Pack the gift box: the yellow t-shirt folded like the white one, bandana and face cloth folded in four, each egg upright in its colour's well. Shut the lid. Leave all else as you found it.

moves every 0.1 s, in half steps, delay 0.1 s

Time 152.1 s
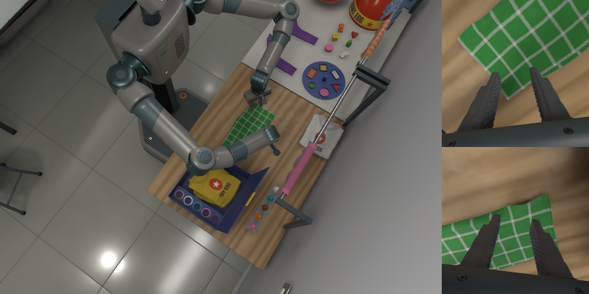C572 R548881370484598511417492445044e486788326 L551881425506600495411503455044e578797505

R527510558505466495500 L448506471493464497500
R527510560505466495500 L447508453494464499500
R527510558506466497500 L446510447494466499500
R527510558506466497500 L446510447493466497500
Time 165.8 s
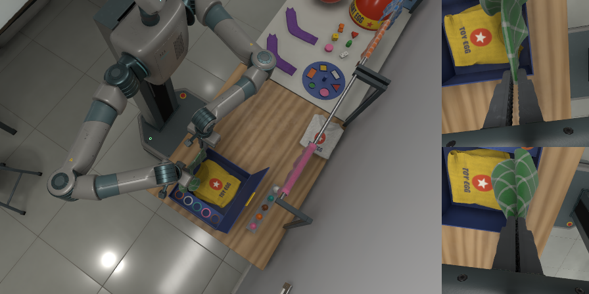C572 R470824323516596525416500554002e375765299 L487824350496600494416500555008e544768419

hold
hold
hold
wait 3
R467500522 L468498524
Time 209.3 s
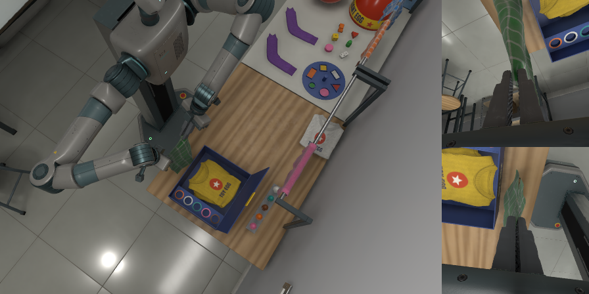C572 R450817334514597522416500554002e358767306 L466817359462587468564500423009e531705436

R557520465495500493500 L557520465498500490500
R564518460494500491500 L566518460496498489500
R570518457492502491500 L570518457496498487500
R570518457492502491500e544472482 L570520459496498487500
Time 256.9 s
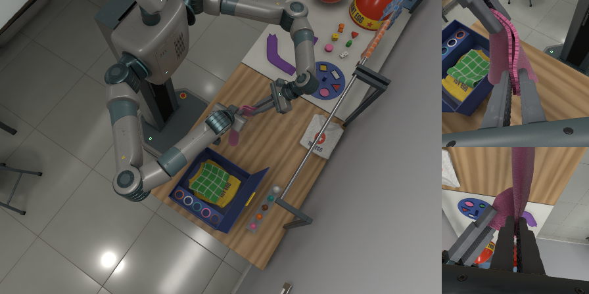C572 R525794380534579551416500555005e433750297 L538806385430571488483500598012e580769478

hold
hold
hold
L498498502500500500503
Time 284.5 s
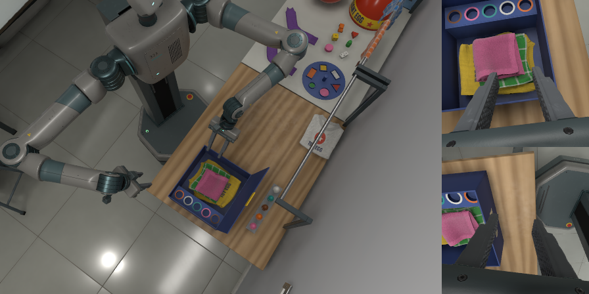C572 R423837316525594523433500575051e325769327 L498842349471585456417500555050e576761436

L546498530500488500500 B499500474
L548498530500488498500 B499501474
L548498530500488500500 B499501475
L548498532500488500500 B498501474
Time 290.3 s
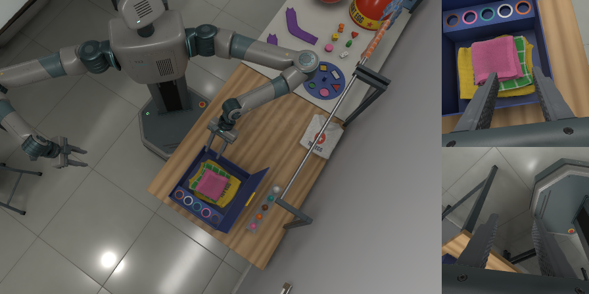C572 R348856344534594506482500598051e270788404 L497842348470585456418500557050e589773421

R500548502e502554498 Le497528505
R500544502e502550498 Le497526505
R500540502e502544498 Le497524505
R500534502e502538498 Le498520502
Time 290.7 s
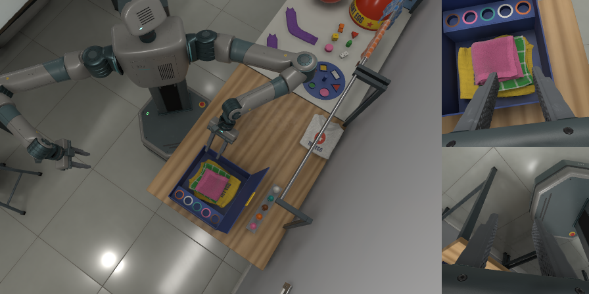C572 R348864344534594506482500598051e270797404 L497842348470585456418500557050e589778423

R500530502e502532498 L500500502e498518502
R501524504e502526498 Le498514500
R500518502e502518498 L501502504
Re501510496
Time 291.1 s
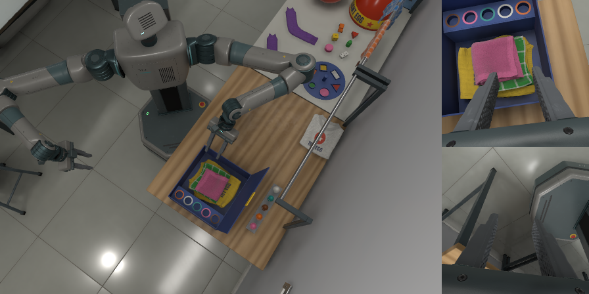C572 R348871344534594506482500598051e270803404 L497842348470585456418500557050e588781424

hold
hold
hold
L513500502
L529500501498498502500
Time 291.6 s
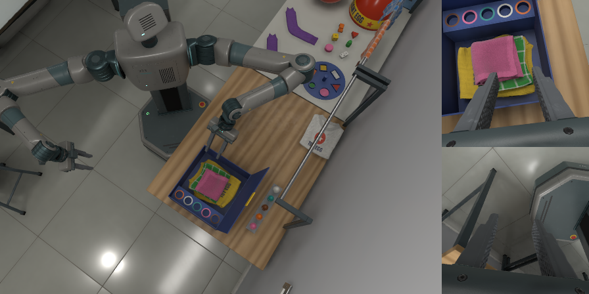C572 R348872344534594506482500598051e270804404 L497842348470585456418500557050e588782424

L549502499496498503500
L567504498493498505500
L587508497493498505500
L603512494491498506500
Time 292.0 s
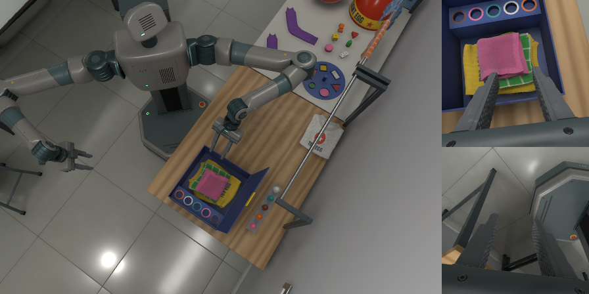C572 R348872344534594506482500598051e270804404 L503842348469584455417500556050e591785431

L610516490491498504500
L614520490491498504500
L613520486491498504500
L613522486493498505500
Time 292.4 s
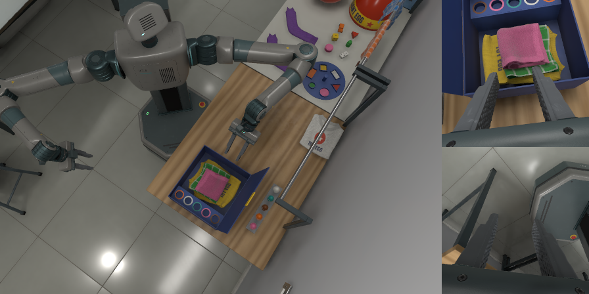C572 R348872344534594506482500598051e270804404 L521845346467580450417500555050e596794446

L611526484493498505500
L611530484492500503500
L609534483492500503500
L606538479492500503500
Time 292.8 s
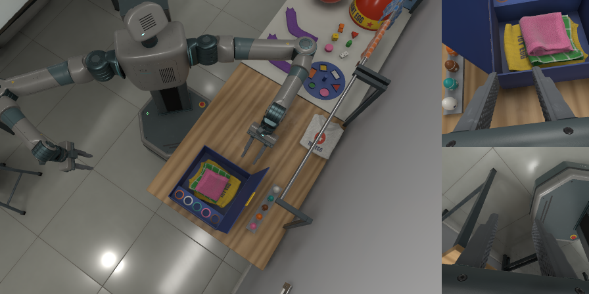C572 R348872344534594506482500598051e270804404 L540849343464577447417499555050e597800457

L601542474492498503500
L598546466e498504490
L592550459494498501500e497502474
L587554452494500501500e498500458
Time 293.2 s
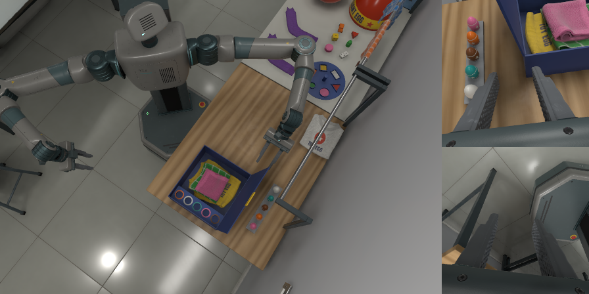C572 R348872344534594506482500598051e270804404 L558857338462574444417499555050e597802460

L582560449
L578562447496498501500
L567560453496498501500
L554554460
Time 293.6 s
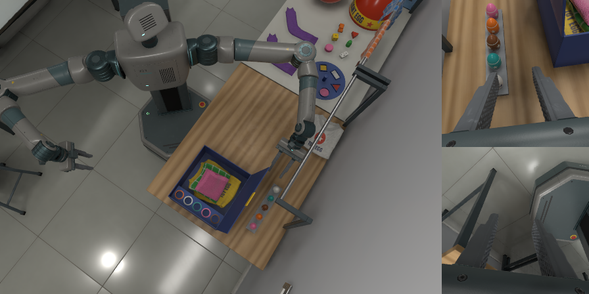C572 R348872344533594506482500598051e270805404 L572867329461572442417499556050e597803452

L539542471
L527530479
L516516489
L505506495
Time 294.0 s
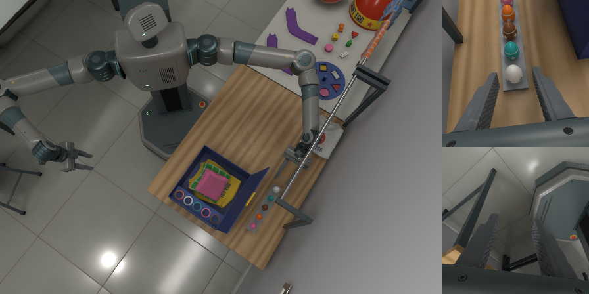C572 R349872344533594506482500598051e270805404 L580875324461571441417500555050e596805445

L502500500
hold
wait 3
L498498500
hold
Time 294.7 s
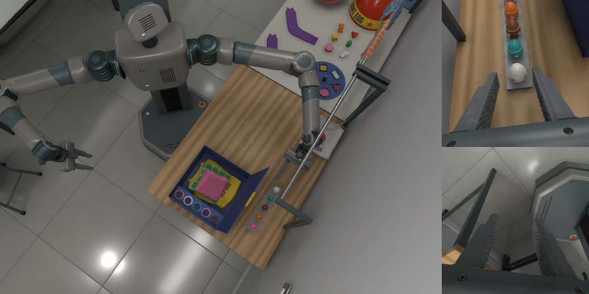C572 R348872344533594506482500598051e270805404 L581876322461571441416500555050e596806444

hold
L488498488
L477498474
L463502452
L454506435
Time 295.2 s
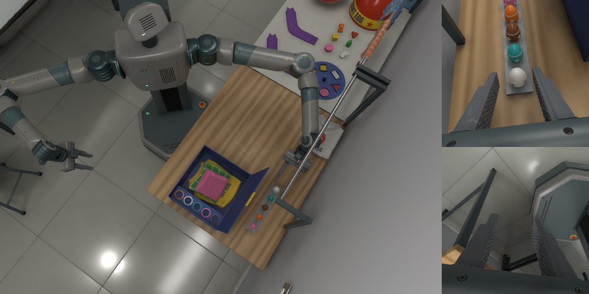C572 R348872344533594506482500598051e270805404 L579876319461571441416500555050e596806442

L446512426e482500420
L446516424e477502419
L446524426e475506415
L448530428e471512420
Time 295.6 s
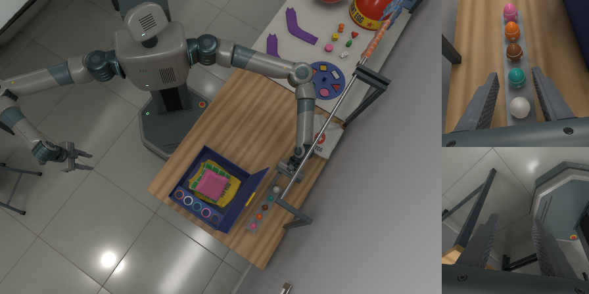C572 R348872344533594506482500598051e270804404 L570879307461571441417500555050e593806430

L454538437e472522424
Re501502496 L464538446e472524436
L473540460e476526447
L478534469e480524457
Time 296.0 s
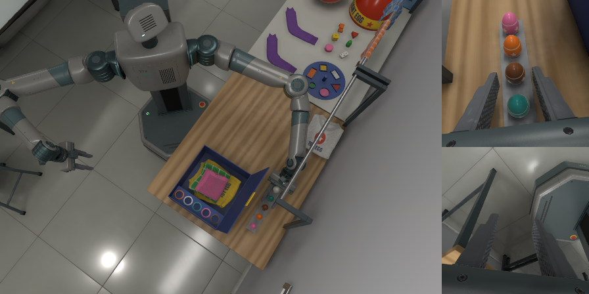C572 R348872344533594506482500598051e270805404 L563885297461571441417500555050e588809418

L484530480e484522466
L489522486e487518474
L494510491e491510483
Le494506491
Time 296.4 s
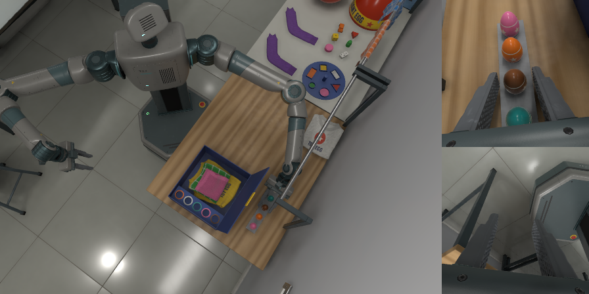C572 R348872344534594506482500598051e270805404 L560891292461571441416500555050e586812412

hold
hold
hold
L501498504
L501498506500500500497
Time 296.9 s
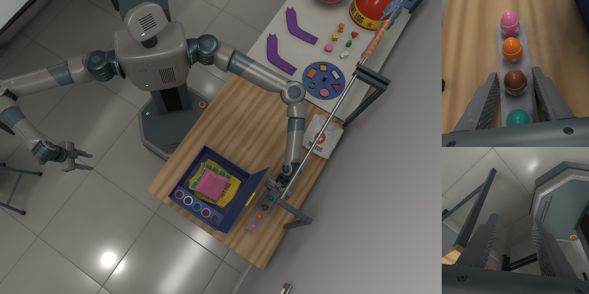C572 R348872344534594506482500598051e270804404 L560891291461571441416500555050e585813411

hold
L501498504500500500497
hold
L500498502500500500497
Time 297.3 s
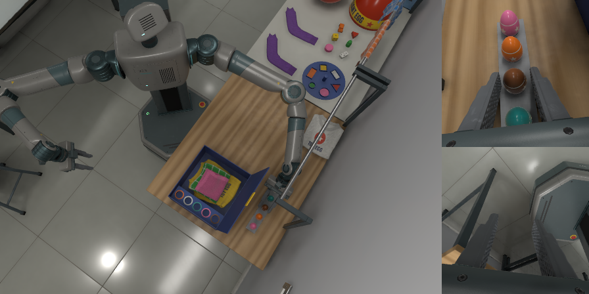C572 R348872344534594506482500598051e270804404 L560891292461571441416500555044e585813412

hold
L500498502500500500497
hold
L500498502498500500497
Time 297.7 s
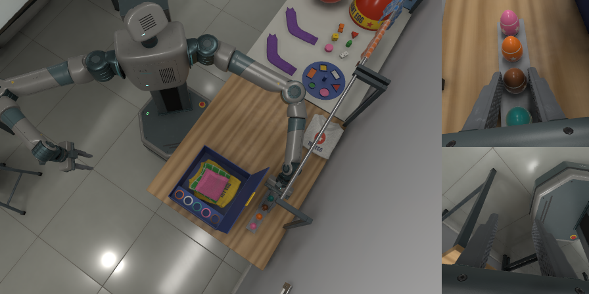C572 R348872344534594506482500598051e270804404 L560891292461571441416500555038e585813412

hold
L500498502500500500497
hold
hold
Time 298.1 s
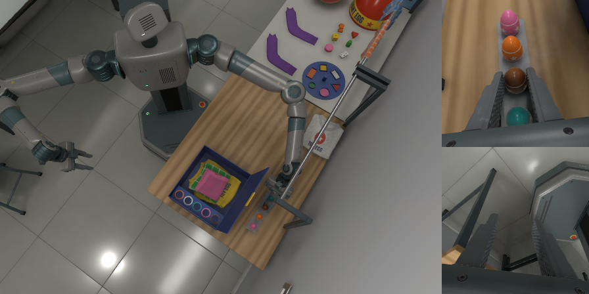C572 R348872344534594506482500598051e270804404 L560891292461571441416500555033e585813412

hold
L498492502
L498486502
L500476502
L500468502
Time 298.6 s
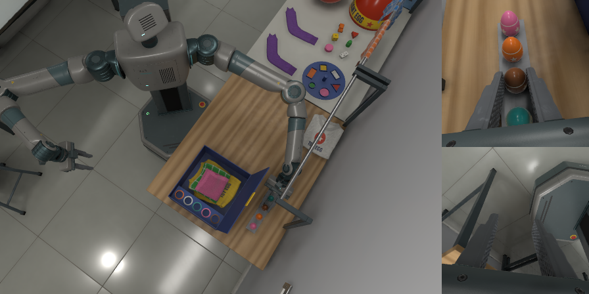C572 R348872344534594506482500598051e270804404 L560890292461571441416500555033e585812412

L501456504
L501444506e505470505
L506436509e507462515
L506434513
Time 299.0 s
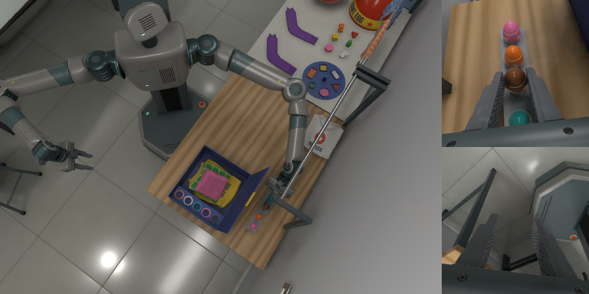C572 R348872344534594506482500598051e270804404 L560885292461571441416500555033e586809413

L506452511
hold
hold
hold
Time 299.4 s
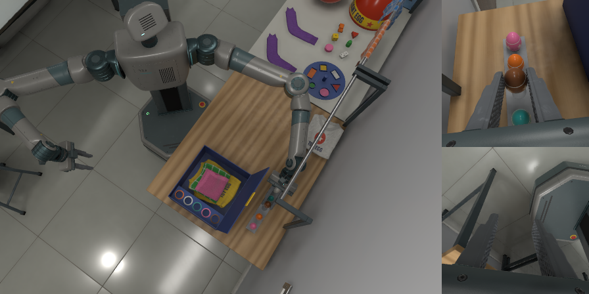C572 R348872344534594506482500598051e270804404 L561876294461571441416500555033e588804416

L509496519
L523494539
L541488568
L550482588
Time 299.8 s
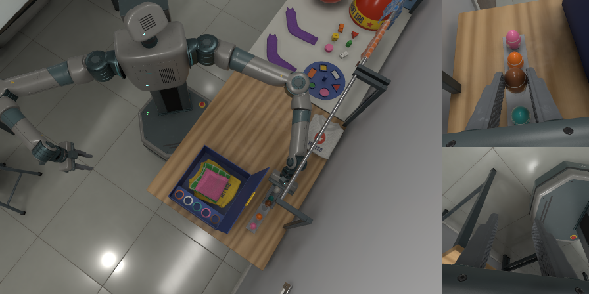C572 R348872344534594506482500598051e270804404 L563875296461571441416500555033e589804418

L551472601
Re501502496 L541462604e529488603
L512450603e522484602
L483444600e518486598
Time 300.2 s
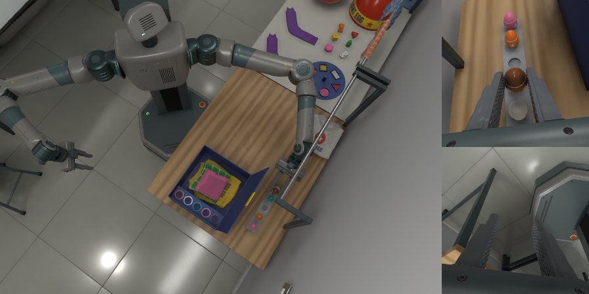C572 R348872344534594506482500598051e270804404 L571871311462571441416500555033e594803435

L453442592e512490591
L434444585e507490582
L415452570500500502500
L403458558500496502500
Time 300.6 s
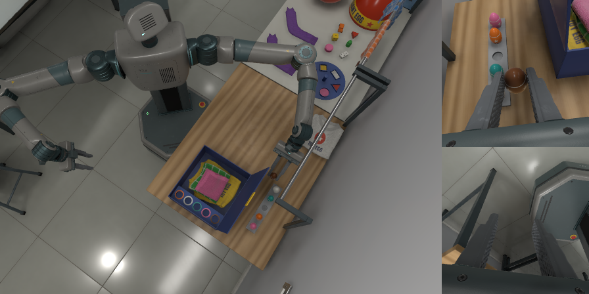C572 R348872344534594506482500598051e270805404 L566862328462571441416501554033e597801452

L392466544500492502500
L388470532500488502500
L385476517500482502500
L386482500500476502500
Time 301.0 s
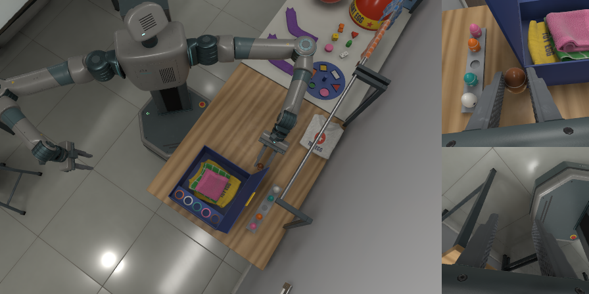C572 R348872344533594506482500598051e270805404 L549856336464571439414500551033e597800459

L391490479500470500497
L399496459500464500500
L408498441500460502500
L417498432498458502500
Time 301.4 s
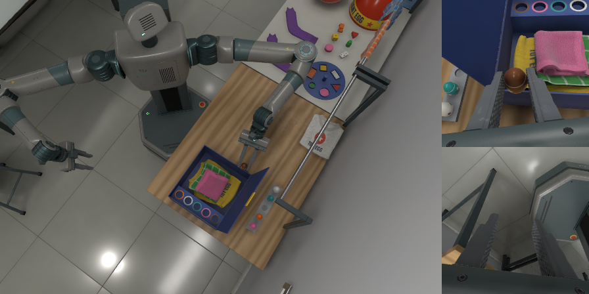C572 R348872344533594506482500598051e270805404 L530854334475571434407501536033e596797447

L424500428498456502500
L430502429498456502500
L436502428498456502500
L442502427498456500500
